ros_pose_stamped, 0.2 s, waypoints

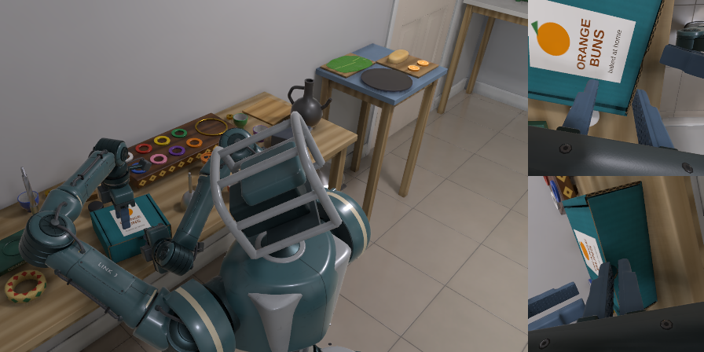R 413 84 68, 87 -17 -46, -45 9 -89, 7. L 480 114 116, 0 0 -100, -98 21 0, 38. Base. Camera -449 540 980, 57 -57 -59, -69 -72 4
right_pose: {position: {x: 0.4133, y: 0.0839, z: 0.0676}, orientation: {x: -0.540, y: 0.661, z: -0.402, w: 0.332}}
right_gripper: {position: 0.0075}
left_pose: {position: {x: 0.4804, y: 0.1144, z: 0.1163}, orientation: {x: -0.629, y: 0.777, z: 0.001, w: 0.001}}
left_gripper: {position: 0.0381}
base: {forward: 0.0000, left: 0.0000, turn_left: 0.000}

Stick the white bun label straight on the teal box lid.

right_pose: {position: {x: 0.4009, y: 0.0670, z: 0.0926}, orientation: {x: -0.557, y: 0.679, z: -0.370, w: 0.302}}
right_gripper: {position: 0.0475}
left_pose: {position: {x: 0.4779, y: 0.1442, z: 0.1423}, orientation: {x: -0.629, y: 0.778, z: 0.002, w: 0.001}}
left_gripper: {position: 0.0781}
base: {forward: 0.0000, left: -0.0001, turn_left: 0.000}
